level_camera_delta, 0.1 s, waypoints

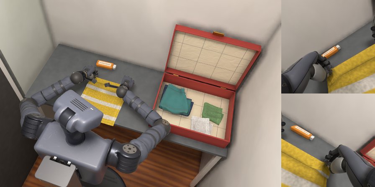R -8 1433 1003, -3 95 30, 29 -28 92, 0, tips 18 50 120, 24 55 125, 3 56 126, -13 49 122, -27 51 109. L -210 1436 1067, 20 96 22, -29 27 -92, 0, tips 17 -43 122, 22 -58 126, 3 -55 124, -13 -51 122, -28 -53 109. Base. Camera 1484, 6 83 55, 100 -7 0

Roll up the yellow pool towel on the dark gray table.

R498500494506500497501t501518490i495484492m501491495r500501500l500500500 L498500495507500498500t502475487i498519492m501507497r500499500l500500500 B500500500
